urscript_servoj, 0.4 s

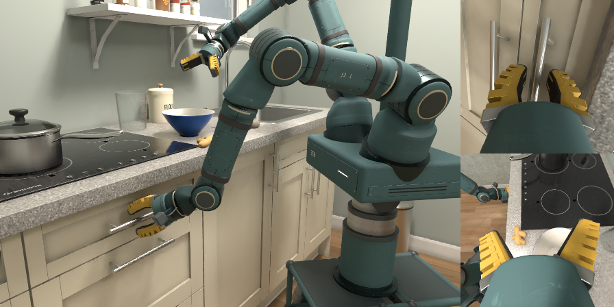R joints 11 7 -10 115 52 39 66, 539 -268 381, 59 54 -60, 73 -67 13, 87. L joints 5 69 -4 94 158 43 68, 710 107 36, 84 -31 -44, 34 -33 88, 34. Torso joints 108. Camera 618 967 420, -15 -96 -25, -99 15 0
servoj([0.1850, 0.1173, -0.1665, 2.0105, 0.9097, 0.6834, 1.1441]) # right
rq_move(1) # right
servoj([0.0788, 1.2006, -0.0690, 1.6365, 2.7556, 0.7559, 1.1942]) # left
rq_move(154) # left
set_torso([0.108])

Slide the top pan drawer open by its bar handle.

servoj([0.1850, 0.1191, -0.1664, 2.0089, 0.9096, 0.6835, 1.1446]) # right
servoj([0.0790, 1.2009, -0.0686, 1.6349, 2.7549, 0.7539, 1.1951]) # left
rq_move(255) # left
